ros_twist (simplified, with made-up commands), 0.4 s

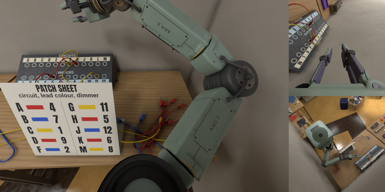R 735 238 1226, 48 84 -26, 13 22 97, 28. Base. Head -2 47. Camera 235 -3 1312, 68 -2 -73, -4 -100 0

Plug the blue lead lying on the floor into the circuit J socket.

twist: {linear: {x: 0.000, y: 0.000, z: 0.001}, angular: {x: 0.00, y: 0.00, z: 0.00}}
gripper: {position: 0.028}
cmd_vel: {linear: {x: -0.019, y: 0.008}, angular: {z: -0.001}}
head: {pan: 0.00, tilt: 0.00}
